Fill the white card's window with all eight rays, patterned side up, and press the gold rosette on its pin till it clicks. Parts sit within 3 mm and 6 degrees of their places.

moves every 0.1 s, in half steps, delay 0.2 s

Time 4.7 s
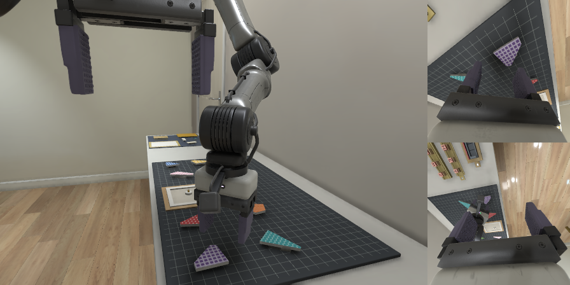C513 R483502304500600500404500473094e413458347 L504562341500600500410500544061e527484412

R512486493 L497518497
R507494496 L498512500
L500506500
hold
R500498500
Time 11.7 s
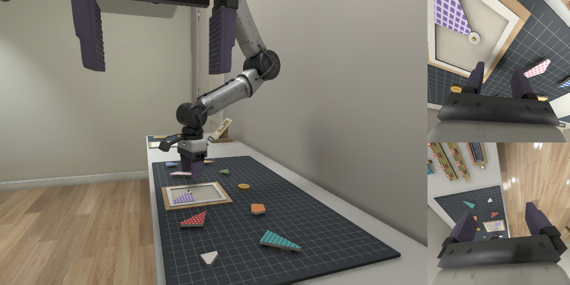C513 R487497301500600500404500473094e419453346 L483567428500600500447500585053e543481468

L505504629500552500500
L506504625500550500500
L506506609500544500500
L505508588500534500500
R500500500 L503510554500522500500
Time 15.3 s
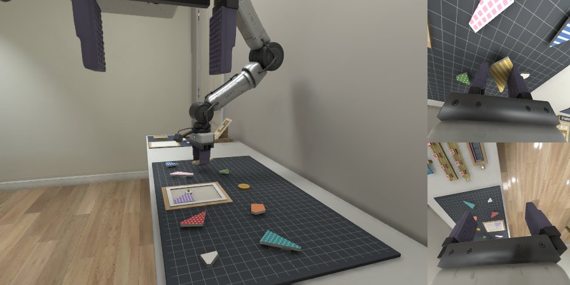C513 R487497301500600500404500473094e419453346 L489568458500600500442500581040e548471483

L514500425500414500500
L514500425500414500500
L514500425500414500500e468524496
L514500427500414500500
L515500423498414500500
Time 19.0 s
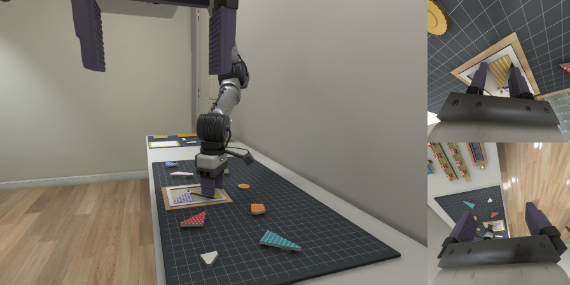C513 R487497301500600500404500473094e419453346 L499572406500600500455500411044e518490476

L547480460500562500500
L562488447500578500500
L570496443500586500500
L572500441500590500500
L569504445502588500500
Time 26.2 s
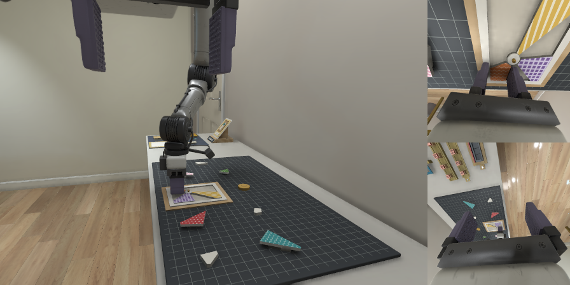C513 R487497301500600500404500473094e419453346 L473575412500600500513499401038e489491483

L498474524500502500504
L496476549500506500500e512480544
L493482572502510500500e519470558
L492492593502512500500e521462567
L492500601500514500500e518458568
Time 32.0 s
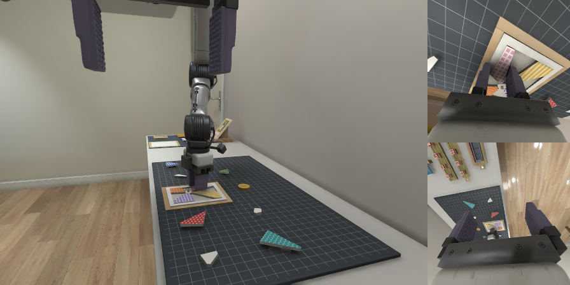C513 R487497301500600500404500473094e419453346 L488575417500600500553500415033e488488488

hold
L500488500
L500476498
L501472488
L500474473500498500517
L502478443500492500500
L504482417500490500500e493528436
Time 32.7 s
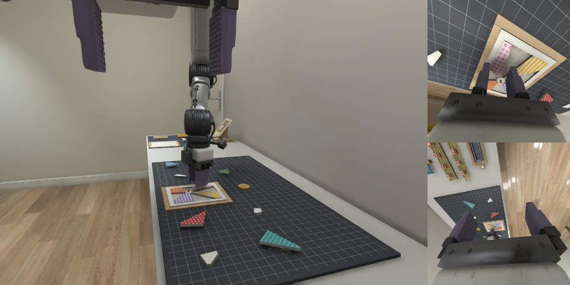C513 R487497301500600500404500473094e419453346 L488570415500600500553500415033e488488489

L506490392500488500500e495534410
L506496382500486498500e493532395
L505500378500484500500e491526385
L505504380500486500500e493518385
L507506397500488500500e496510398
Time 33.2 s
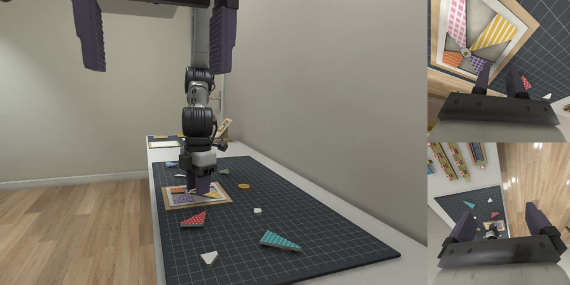C513 R487497301500600500404500473094e419453346 L489567390500600500562500422033e486495471

L504506417500490500500e498504417
L502508449e501500447
L500510473500498500500e501500471
L502510492e501500488
L500510498498498500500e501500496
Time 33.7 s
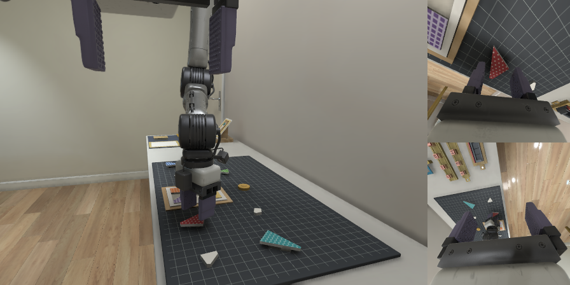C513 R487497301500600500404500473094e419453346 L491569368500600501569501427050e485497446

L500506500
hold
hold
hold
L500508500500500500497
L500512500500500500495
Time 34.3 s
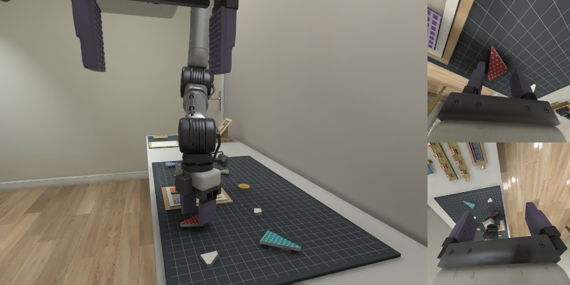C513 R487497301500600500404500473094e419453346 L491570368500600500569500428050e485497445

L500514500
L500512500
hold
L500504500
hold
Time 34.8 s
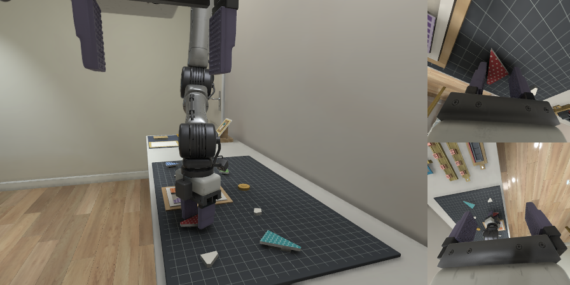C513 R487497301500600500404500473094e419453346 L491573368500600500569500428045e485497444

L500500500500500500491
hold
hold
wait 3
L500492500
L500484502500502500500
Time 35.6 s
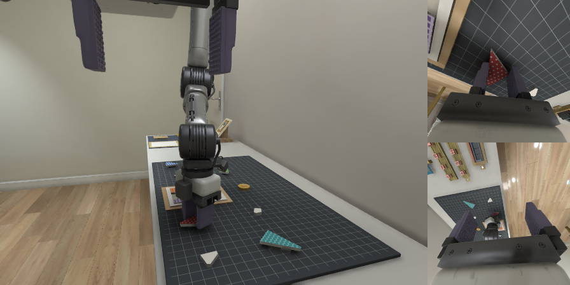C513 R487497301500600500404500473094e419453346 L491574368500600500569500428038e485497444

L500482508500510500500
L500482518500520500500
L502484535500538500500
L499488553502558500500
L500494566500574500500e560498564
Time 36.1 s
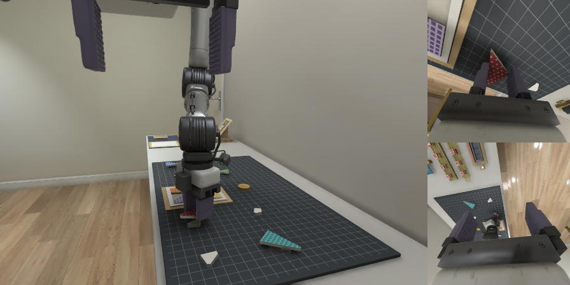C513 R487497301500600500404500473094e419453346 L491569371500600500561500421038e486497447

L501498572500584500500e574492568
L502502577500588500500e577488564
L500506576500584500500e573484555
L498510565500574500500
L500510551502560500500
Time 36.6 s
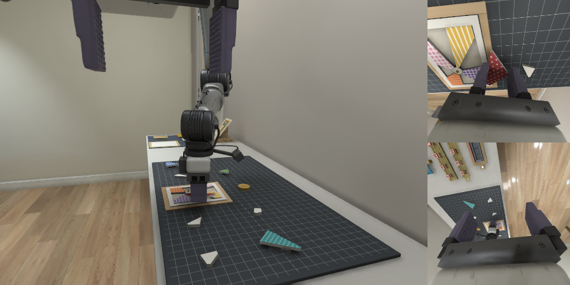C513 R487497301500600500404500473094e419453346 L491568389500600500494500400038e501496464

L500510533502538500500
L500512516500518500500
L501512506500506500500
L500510500
L500506498
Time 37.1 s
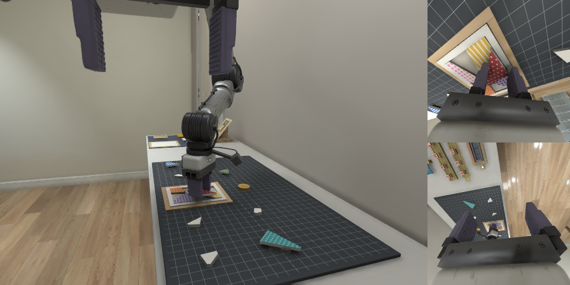C513 R487497301500600500404500473094e419453346 L490571399501600500456500410038e512493471

hold
hold
hold
L498504500
L498508500
L498508500
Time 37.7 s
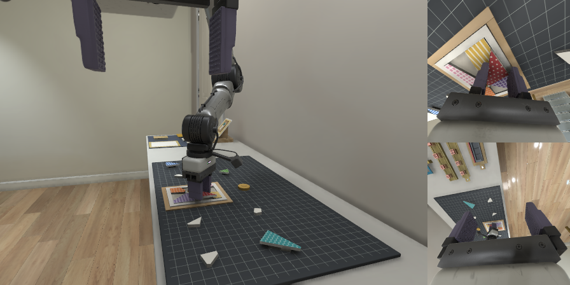C513 R487497301500600500404500473094e419453346 L490572399501600500456500410038e512493470

L500504500
L500502502
L497502503
L497504503
L500504502500500502504
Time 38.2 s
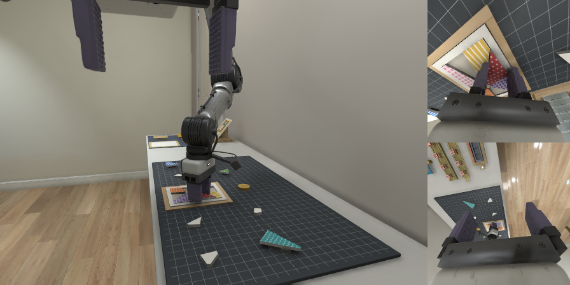C513 R487497301500600500404500473094e419453346 L490574399501600500456500410038e512493470

hold
L500500500500500500500
hold
hold
L502500500
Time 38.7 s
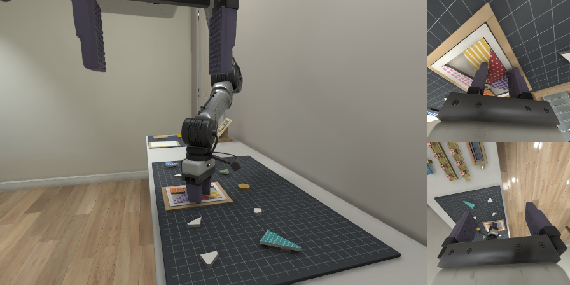C513 R487497301500600500404500473094e419453346 L490574399500600500456500410042e511493470

hold
hold
hold
L500488500
L501478502
L505472514
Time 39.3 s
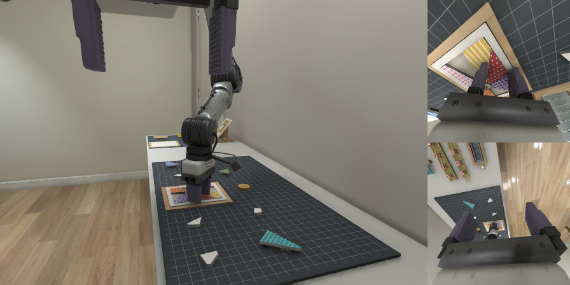C513 R487497301500600500404500473094e419453346 L490574399500600500456500410042e511493470

L511474530500502500506
L523478559
L536484589e544462575
L546490614500502500500e553448587
L550496623e552436591
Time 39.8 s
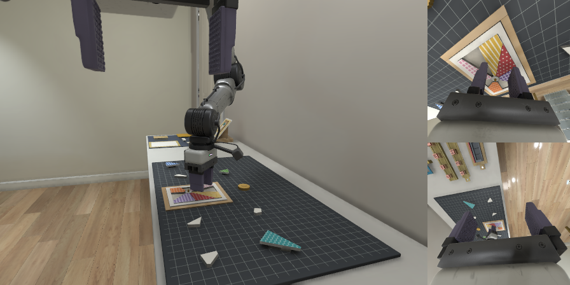C513 R487497301500600500404500473094e419453346 L491569404500600500455500411042e515490478

L551502630500502500500e549430586
L550504625500504500500
L545506610
L536508589
L521510557
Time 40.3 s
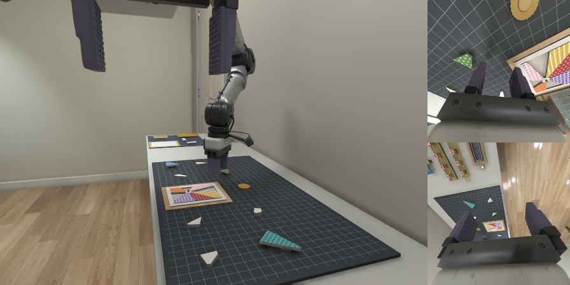C513 R487497301500600500404500473094e419453346 L505567438500600500453500412048e528473501

L511510530
L504510509
L501510502
L500508500
hold
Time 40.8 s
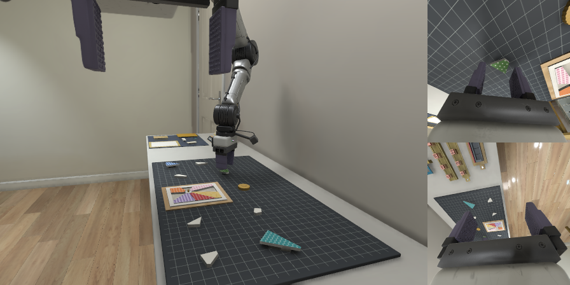C513 R487497301500600500404500473094e419453346 L510569452500600500453500412048e531466507

hold
hold
L500506500500500500497
L500512500500500500495
L498514500
L499512498
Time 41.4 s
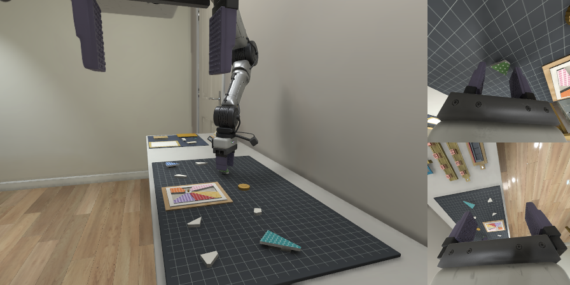C513 R487497301500600500404500473094e419453346 L511571452500600500453500412048e531467507

L500508498
hold
hold
L500500500502500500491
hold
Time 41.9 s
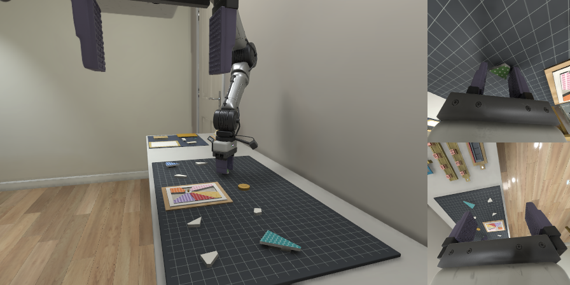C513 R487497301500600500404500473094e419453346 L510574452500600500453500412043e530469506

hold
hold
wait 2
L500492500
L498484500500502500500
L494480492
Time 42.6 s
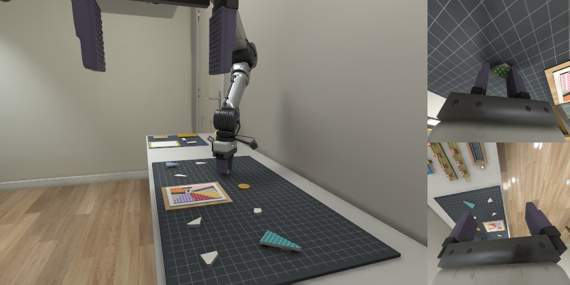C513 R487497301500600500404500473094e419453346 L510573452500600501453500412035e530469505

L484482480498506500500
L466484461498512500500
L448488442500516500500e487534470
L434492426500520500500e477548453
L428498416500524500500
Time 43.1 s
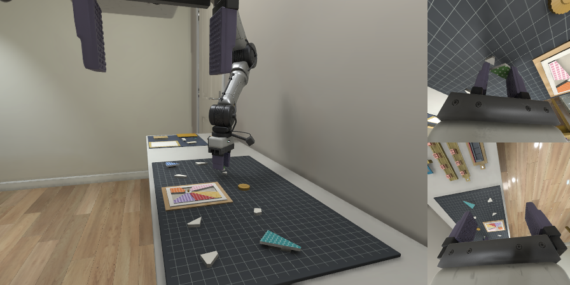C513 R487497301500600500404500473094e419453346 L507569448500600500449500414035e530469505

L424502415500526500500
L426506416500524500500
L436508427500520500500
L448510442500516500500
L467510465500512500500
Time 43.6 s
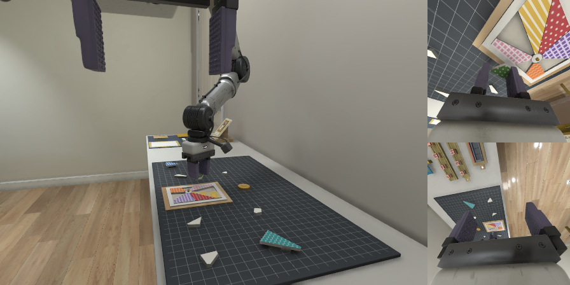C513 R487497301500600500404500473094e419453346 L486569424500600500430500428035e521483490

L484510482
L496512493500502500500
L499510498
L500506500
hold
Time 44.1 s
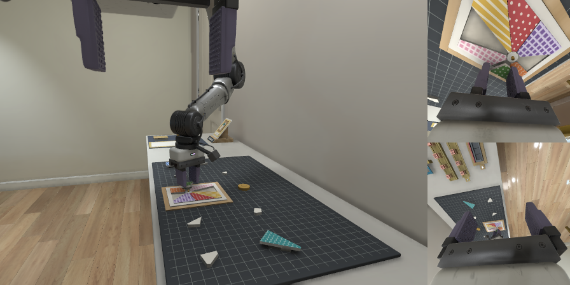C513 R487497301500600500404500473094e419453346 L480572417501600500425500433035e515489482

L502502500
hold
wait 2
L498502500
L498506501
L498508500500500502500
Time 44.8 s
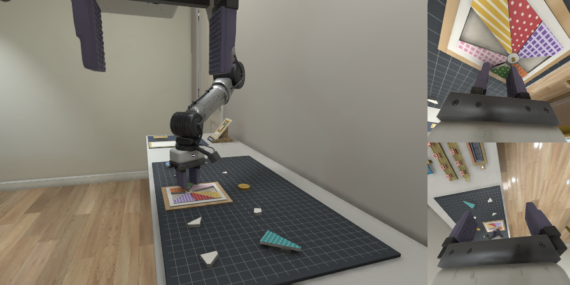C513 R487497301500600500404500473094e419453346 L480573417500600500425500433035e515489481

hold
L503502497
L503502495
L501502496
L500504498500500500503
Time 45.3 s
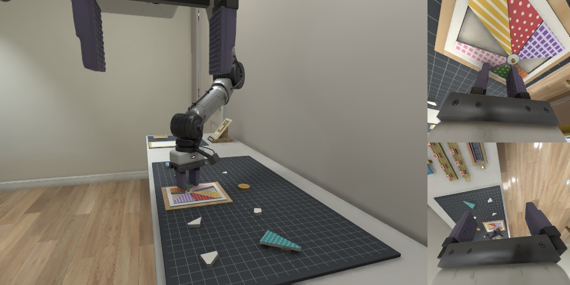C513 R487497301500600500404500473094e419453346 L480574417500600500425499433035e514489481

hold
L500500500
hold
hold
hold
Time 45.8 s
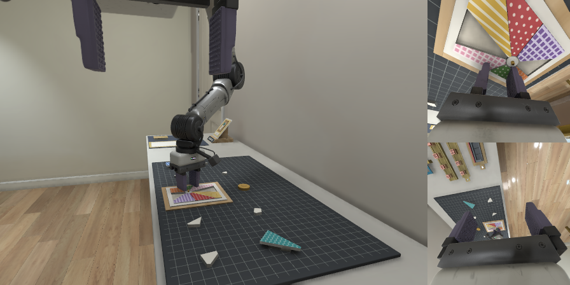C513 R487497301500600500404500473094e419453346 L481574417500600500425500433035e514489480

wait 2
L500490500
L500478502
L495472513500496500500e508492516
L487474530500492500512
L473478559500486500500
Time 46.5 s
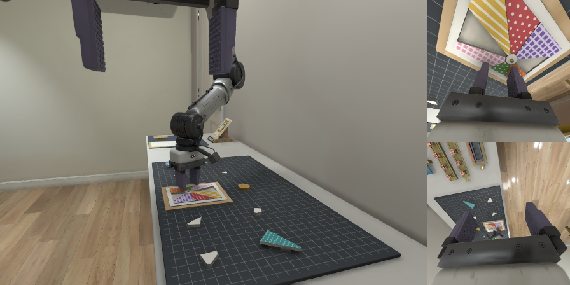C513 R487497301500600500404500473094e419453346 L480572417500600500425500433038e515489481

L462484587500478498500
L452490612500472498500
L447496623500470500500e458454588
L444502626500468500500e455448584
L447504623500470500500e448446576
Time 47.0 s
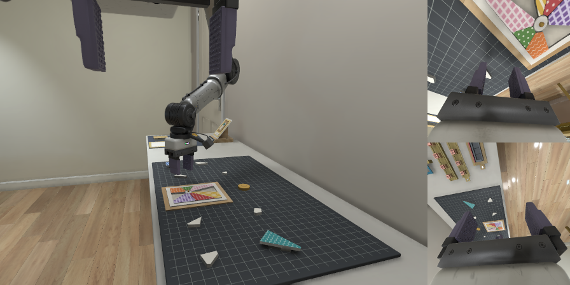C513 R487497301500600500404500473094e419453346 L473567434500600500437500422050e509483497

L451506607500474500500e449452564
L462508587500478500500e458462545
L476510556500486500500
L487510530500492500500
L496510509
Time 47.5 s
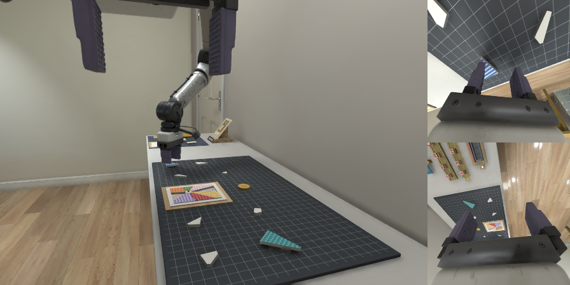C513 R487497301500600500404500473094e419453346 L460568464500600500459500409050e497470515

L500510502
hold
L502504499
hold
hold
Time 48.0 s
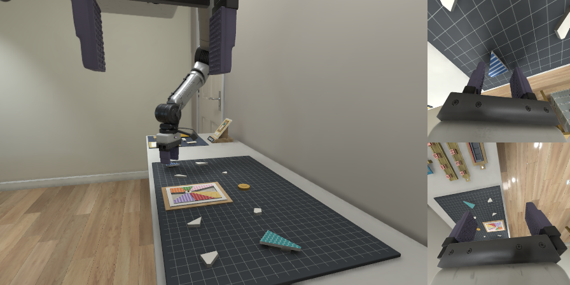C513 R487497301500600500404500473094e419453346 L458570468500600500462500407050e494469516

hold
L500506500500500500497
L500510500500500500495
L500512500
L500512500
L500508500500500500494
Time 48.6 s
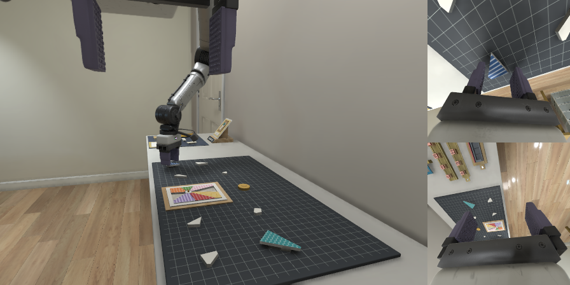C513 R487497301500600500404500473094e419453346 L458572468500600500462500407050e494470515

L498504500
hold
hold
L500500500500500500493
hold
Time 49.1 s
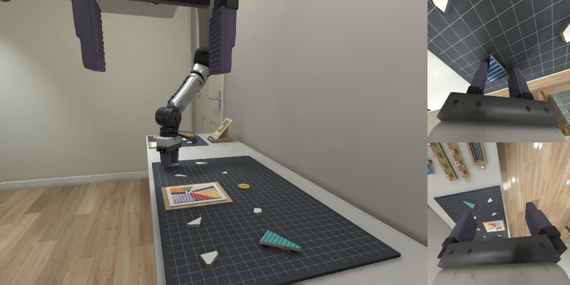C513 R487497301500600500404500473094e419453346 L458574468500600500462500407043e494470515

hold
hold
L500492500
L500484498500502500500
L502480490500508500500
L506480477500518500500
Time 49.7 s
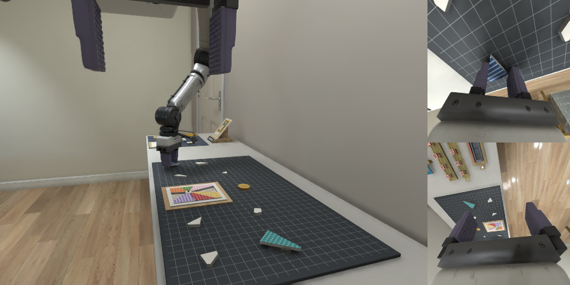C513 R487497301500600500404500473094e419453346 L458573468500600500462500408038e494470515

L512484451500536500500e544526472
L518488428500554500500
L520492408500570500500
L520496400502578500500
L524500395500582500500
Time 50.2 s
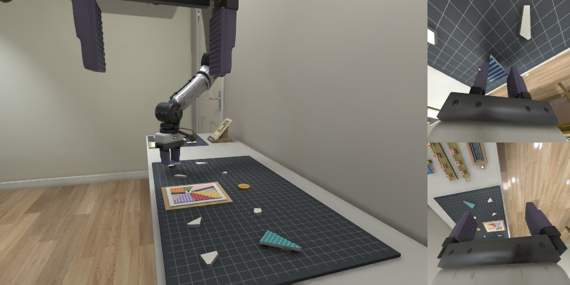C513 R487497301500600500404500473094e419453346 L461568456500600500435500424038e502474510

L524500393500582500500e564546392
L524500395500582500500
L524502395500582500500
L523504397500580500500
L523506399502578500500
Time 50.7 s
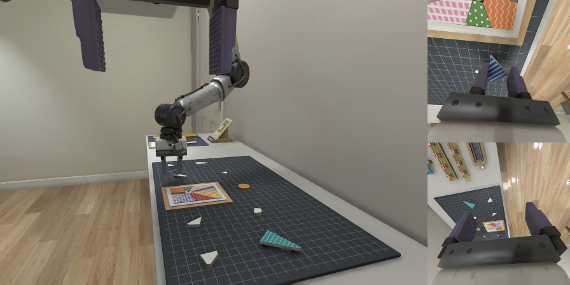C513 R487497301500600500404500473094e419453346 L467568428501600499401500489038e518487484

L520508410502570500500
L516510428500556502500
L509510457500536502500
L505512479500518500500
L501512494
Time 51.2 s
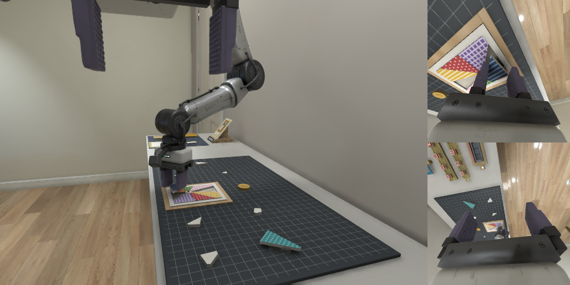C513 R487497301500600500404500473094e419453346 L472570405500600500413500549038e527491458

L500510498
L498506500
hold
hold
hold
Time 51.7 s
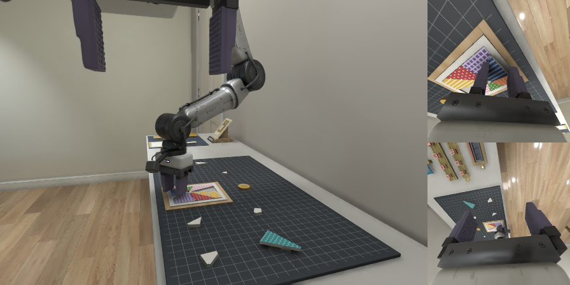C513 R487497301500600500404500473094e419453346 L472572404500600500415500553038e526491454

L500504500
L500508500
L500508500
L500504500
L503502503
L505502505
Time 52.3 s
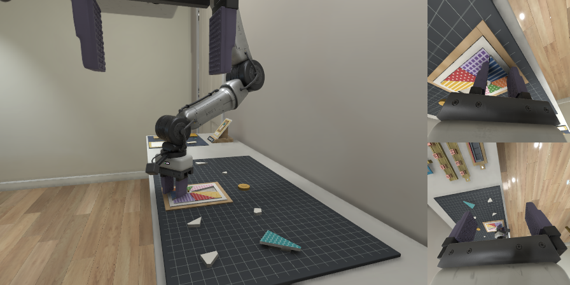C513 R487497301500600500404500473094e419453346 L472574404500600500415500553038e526492454

L505502503
L502502500500500502504
hold
hold
hold
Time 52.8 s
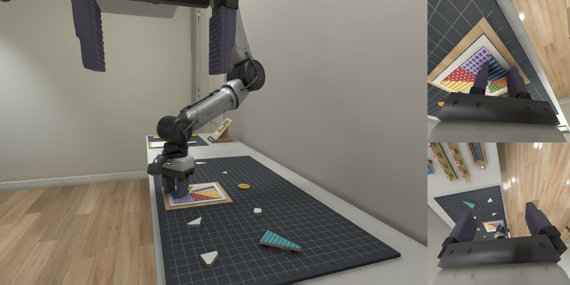C513 R487497301500600500404500473094e419453346 L473574404499600500415500553038e526491455

hold
hold
hold
L500490500
L500478498
L508472492500492500500
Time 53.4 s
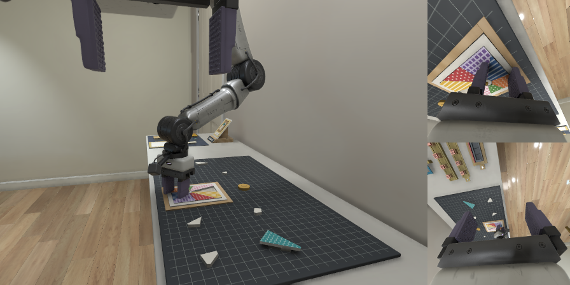C513 R487497301500600500404500473094e419453346 L473574404499600500415500553042e527491455

L521474482500482498513
L542478463500462498500e516494496
L561482443500442500500
L578488426500426500500
L585496422500418500500
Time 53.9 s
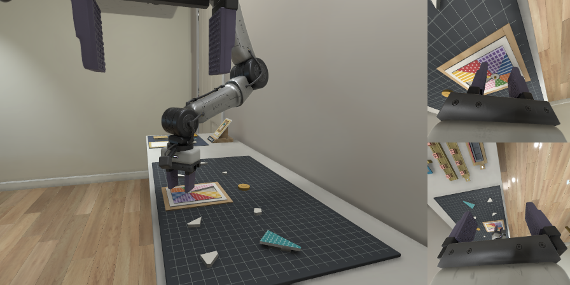C513 R487497301500600500404500473094e419453346 L479568399500600500406500535045e529490455

L588500417500416500500
L591500415500416500500
L591500415500414500500
L590500417499414498500
L590502419499414498500
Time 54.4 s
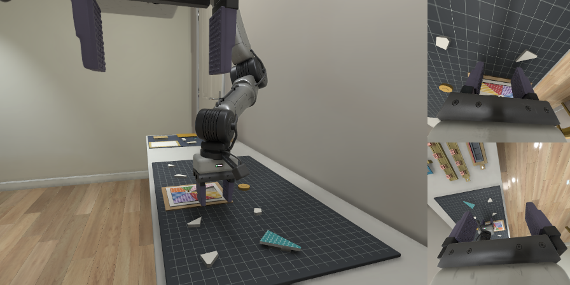C513 R487497301500600500404500473094e419453346 L503567377500600500408500460055e529491450

L587504421500418500500
L575506430500430500500e490494432
L559506442500444498500
L538508464500462498500
L519510482498480500500
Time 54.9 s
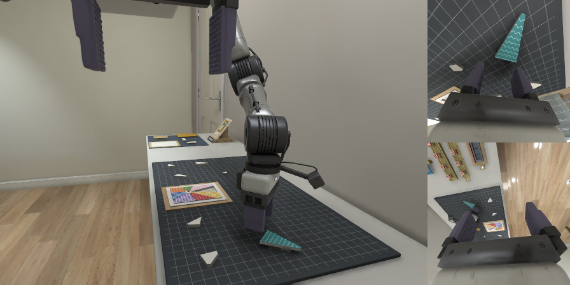C513 R487497301500600500404500473094e419453346 L523568359499600500453500412055e524491435

L508512494
L502510499
L500506500
L500502500
hold
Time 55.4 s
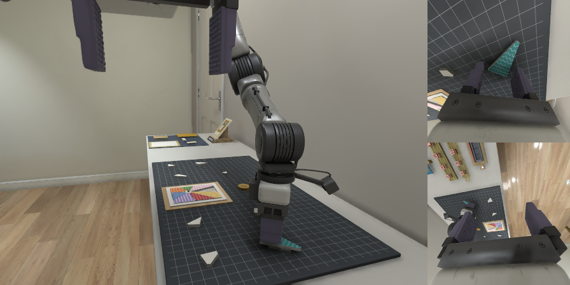C513 R487497301500600500404500473094e419453346 L529570353500600500471500404055e522490428

hold
L500506500
L500512500500500500495
L500514500
L500512500500500500493
L500508500
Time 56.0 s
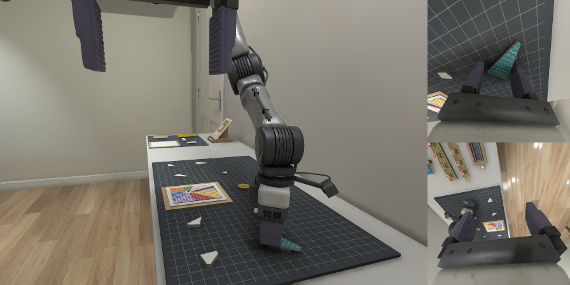C513 R487497301500600500404500473094e419453346 L529572353500600500470500404053e522490427

hold
L500502500
L500502500500500500493
L500500500
hold
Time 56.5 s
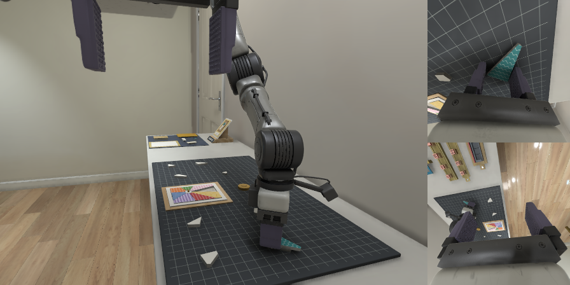C513 R487497301500600500404500473094e419453346 L529574353500600500470500404043e521490426

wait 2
L500492500
L500484502
L496480507500508500500
L491482518502520500500
L482486539500542500500
